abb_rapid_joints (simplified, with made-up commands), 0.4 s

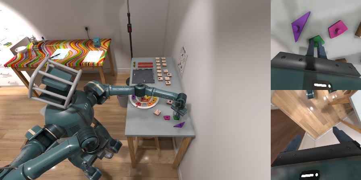R joints 134 32 -103 97 -52 98 -117, 398 -124 282, 0 0 -100, 0 100 0, 110. L joints 83 39 -74 31 -103 91 -116, 597 473 24, 0 0 -100, -96 29 0, 12. Torso joints 277. Base. Camera 697 -232 967, -40 59 -70, 85 53 -4
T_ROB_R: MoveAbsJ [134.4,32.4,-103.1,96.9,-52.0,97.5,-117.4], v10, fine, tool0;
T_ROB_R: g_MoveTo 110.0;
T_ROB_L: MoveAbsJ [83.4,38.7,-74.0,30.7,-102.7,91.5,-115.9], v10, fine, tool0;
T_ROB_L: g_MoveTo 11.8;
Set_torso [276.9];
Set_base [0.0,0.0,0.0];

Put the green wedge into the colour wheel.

T_ROB_L: MoveAbsJ [85.7,40.7,-73.9,33.8,-102.5,94.4,-115.1], v80, fine, tool0;
T_ROB_L: g_MoveTo 0.3;
Set_base [-0.1,0.1,0.0];
